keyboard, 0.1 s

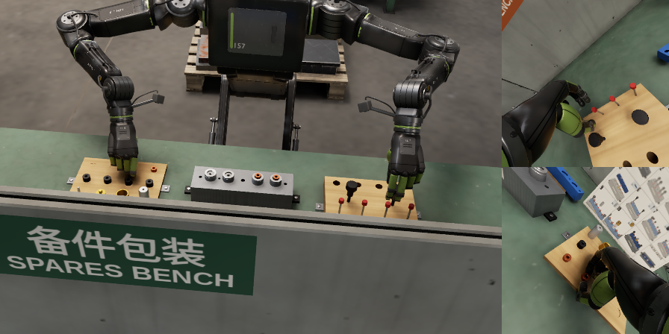R -279 1061 1122, 0 100 0, 18 0 -98, 12, tips 17 28 106, 17 66 108, 6 44 74, -9 40 66, -22 39 59. L 370 930 948, 0 100 0, 7 0 100, 37, tips 15 -21 124, 24 -73 125, 6 -72 125, -10 -40 66, -21 -39 59. Base. Camera 1869, 3 68 73, 100 -4 0

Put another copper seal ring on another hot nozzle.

R> x4 thumb 0 4 0 index 1 -5 0 L> x1
